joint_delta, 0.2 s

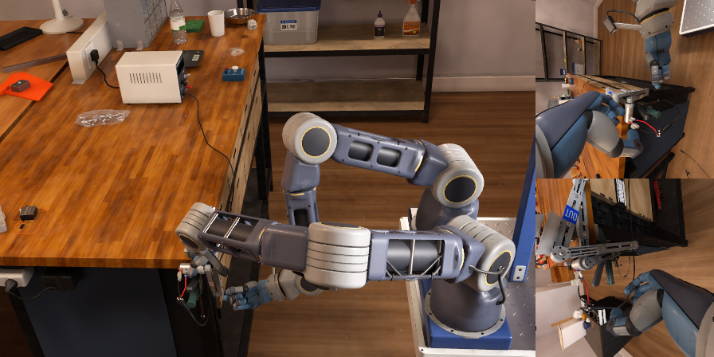R joints -10 61 20 122 24 -73 130, 731 50 976, 92 36 14, 29 -42 -86, 18, tips 14 18 91, 14 61 92, 5 36 62, -8 34 56. L joints 41 62 70 89 144 -45 86, 779 73 1079, 48 5 -88, 31 93 21, 18, tips 14 -18 90, 14 -61 92, 5 -37 62, -9 -33 55. Torso joints 655. Camera 476 1069 2003, 11 -82 -56, -99 -9 -6

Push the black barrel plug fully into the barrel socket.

R500501501509499489504501t500500500i500500500m500500500r500500500 L504494505504504497502501t500500501i500499499m500500500r500500500
